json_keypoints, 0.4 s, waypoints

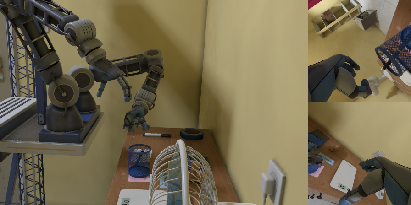R 435 -389 1116, 0 0 -100, 96 -28 0, 81, tips 13 -10 103, 18 89 104, 3 90 105, -11 90 102. L 511 -275 963, 47 -82 -32, 86 51 -4, 18, tips 14 -18 91, 14 -60 91, 5 -36 62, -8 -34 55. Camera 575 -1346 1350, -1 97 -25, 100 2 4
{"right": {"points": [435.7, -388.7, 1236.5, 387.2, -374.6, 1116.6, 483.8, -402.8, 1116.4], "thumb": [12.5, -10.3, 103.3], "index": [17.7, 89.0, 104.3], "middle": [3.3, 89.6, 105.3], "ring": [-10.5, 89.9, 102.2]}, "left": {"points": [454.5, -176.2, 1001.5, 527.6, -264.9, 962.1, 495.3, -284.2, 963.8], "thumb": [14.0, -18.1, 90.6], "index": [13.8, -60.4, 91.2], "middle": [5.2, -36.3, 62.2], "ring": [-8.3, -34.1, 55.2]}}

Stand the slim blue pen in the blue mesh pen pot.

{"right": {"points": [435.8, -388.2, 1236.6, 387.2, -374.2, 1116.7, 483.8, -402.4, 1116.5]}, "left": {"points": [436.4, -143.9, 1032.6, 509.6, -232.7, 993.3, 476.9, -252.2, 995.0], "thumb": [13.2, -17.3, 90.4], "index": [13.6, -60.5, 91.1], "middle": [5.2, -36.3, 62.4], "ring": [-8.3, -34.3, 54.8]}}
